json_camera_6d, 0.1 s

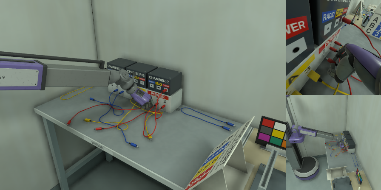R 21 61 1274, 14 64 75, 87 29 -40, 0, tips 19 36 104, 19 59 104, 7 33 74, -8 30 67, -17 31 59. Base. Camera 1423, -2 -89 -46
{"arm": {"position": [0.021, 0.061, 1.274], "rotation": [0.476, -0.709, 0.521, 0.869, 0.287, -0.402], "gripper": 0.000, "thumb": [0.019, 0.036, 0.104], "index": [0.019, 0.059, 0.104], "middle": [0.007, 0.033, 0.074], "ring": [-0.008, 0.030, 0.067], "little": [-0.017, 0.031, 0.059]}, "base": [0.000, 0.000, 0.000]}

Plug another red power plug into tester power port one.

{"arm": {"position": [0.025, 0.057, 1.279], "rotation": [0.471, -0.710, 0.523, 0.872, 0.285, -0.398], "gripper": 0.000, "thumb": [0.019, 0.041, 0.101], "index": [0.019, 0.055, 0.103], "middle": [0.007, 0.033, 0.074], "ring": [-0.008, 0.030, 0.066], "little": [-0.016, 0.031, 0.060]}, "base": [0.000, 0.000, 0.000]}
